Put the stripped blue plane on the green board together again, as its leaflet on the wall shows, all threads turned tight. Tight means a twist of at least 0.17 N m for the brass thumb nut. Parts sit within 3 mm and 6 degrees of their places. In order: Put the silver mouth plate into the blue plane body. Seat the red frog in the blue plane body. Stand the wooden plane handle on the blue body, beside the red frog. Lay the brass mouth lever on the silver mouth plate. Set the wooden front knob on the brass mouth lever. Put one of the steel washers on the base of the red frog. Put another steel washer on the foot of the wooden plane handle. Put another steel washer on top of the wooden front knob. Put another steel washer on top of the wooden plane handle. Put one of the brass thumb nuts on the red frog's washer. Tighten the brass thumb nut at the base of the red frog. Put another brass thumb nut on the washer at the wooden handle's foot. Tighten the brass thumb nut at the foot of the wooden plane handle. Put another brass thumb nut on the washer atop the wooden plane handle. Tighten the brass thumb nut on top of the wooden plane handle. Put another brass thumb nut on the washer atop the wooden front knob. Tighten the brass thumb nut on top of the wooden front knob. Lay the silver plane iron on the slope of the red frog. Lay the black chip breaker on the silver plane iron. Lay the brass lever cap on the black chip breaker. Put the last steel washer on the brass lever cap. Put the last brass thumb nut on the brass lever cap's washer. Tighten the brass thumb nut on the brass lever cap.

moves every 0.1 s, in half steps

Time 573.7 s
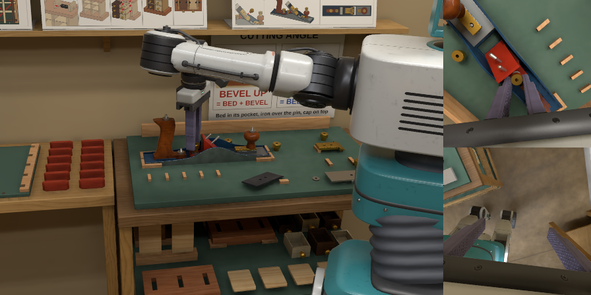C525 R670598528500600500596500473128e734552496 L486657589500600499467499406023e473572517

L500502496502430499500
L499502494500390500500
L500500493500384500500
L503498494500384500500
L502498496500400500490
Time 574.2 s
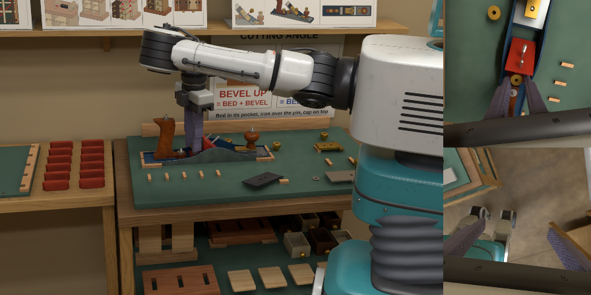C525 R670598528500600500596500473128e734552496 L486657587500600500562500421023e473570516

L500500500500482500500e499506498
L498500504500570500500
L497500506500610500500
L499500505500616500500
L500500507500616500500
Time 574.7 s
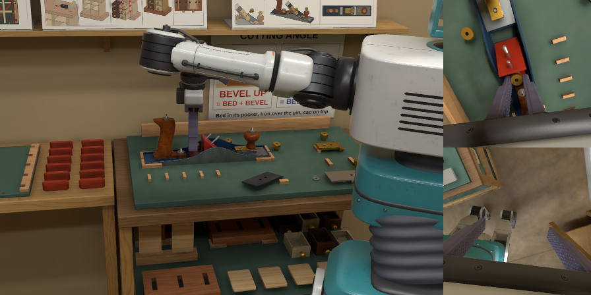C525 R670598528500600500596500473128e734552496 L486657588501600500495500400023e473571516

L501500506500600500510
L499500503500518500504
L498500497500430500500
L499500494500390500500
L502500492500384500500e499502494
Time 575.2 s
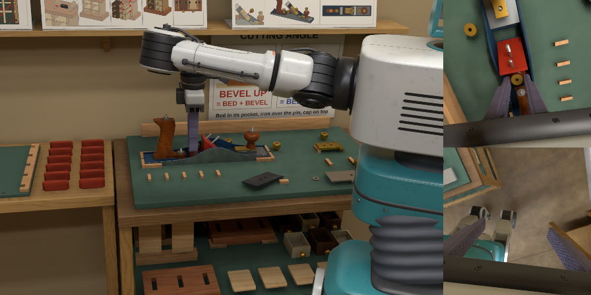C525 R670598528500600500596500473128e734552496 L486657588501600500513500401027e473571516

L503500494500384500500
L504500495500390500500
L502502496498432501500
hold
L500500500500498500500
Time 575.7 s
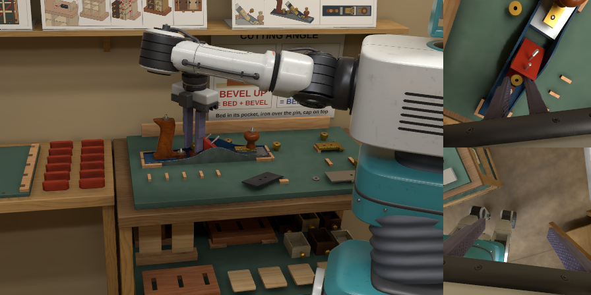C525 R670598528500600500596500473128e734552496 L486658587500600500577500436027e473571515

hold
L500500500500508500490
L498500501500550500500
L498500504500594500500
L497500506500612500500
